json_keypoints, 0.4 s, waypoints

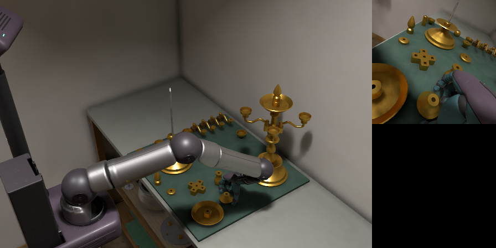R 598 -66 31, -24 1 -97, 0 100 1, 43, tips 15 7 124, 15 87 125, 6 43 74, -10 40 66, -22 39 60. Base. Camera -157 -1001 1258, 42 69 -59, 84 -54 -3
{"arm": {"points": [626.9, -66.5, 147.3, 597.9, -97.3, 30.7, 598.1, -34.1, 31.1], "thumb": [14.7, 6.8, 124.2], "index": [15.0, 87.0, 125.3], "middle": [6.1, 43.1, 73.8], "ring": [-9.7, 40.0, 66.2], "little": [-21.7, 38.7, 59.6]}, "base": [0.0, 0.0, 0.000]}

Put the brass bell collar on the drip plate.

{"arm": {"points": [625.0, -66.2, 141.6, 596.2, -96.1, 24.9, 596.4, -34.8, 25.3], "thumb": [14.6, 9.5, 124.2], "index": [15.0, 84.5, 125.3], "middle": [6.1, 43.1, 73.9], "ring": [-9.8, 40.0, 65.9], "little": [-21.2, 39.2, 59.4]}}
